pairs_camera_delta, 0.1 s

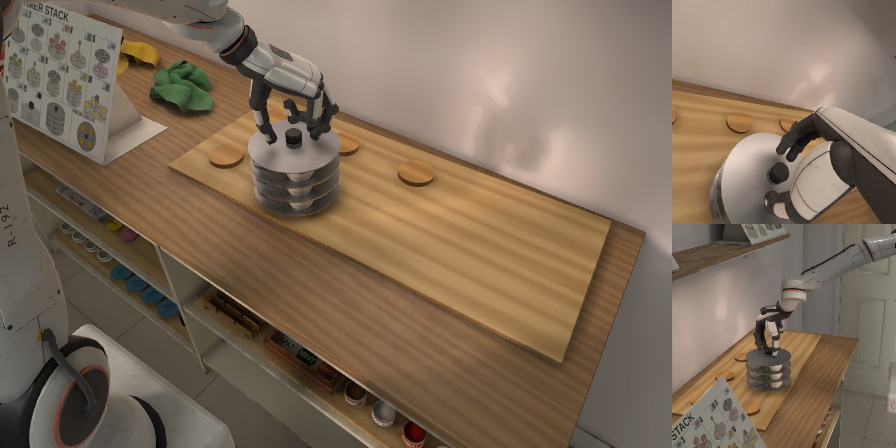R -83 -178 891, -1 70 71, 95 -22 22, 61, tips 21 25 177, 34 108 178, 9 108 178, -14 57 90, -31 56 83. Base. Camera 1514, 1 -71 -70

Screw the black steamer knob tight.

position x=+0 y=-3 z=-4 grip=+1 thumb thumb_x=+0 thumb_y=-1 thumb_z=+0 index index_x=+0 index_y=+0 index_z=+0 middle middle_x=+0 middle_y=+0 middle_z=+0 ring ring_x=+0 ring_y=+0 ring_z=+3 little little_x=+1 little_y=+0 little_z=+1 | base forward=+0 left=+0 turn_left=+0.0
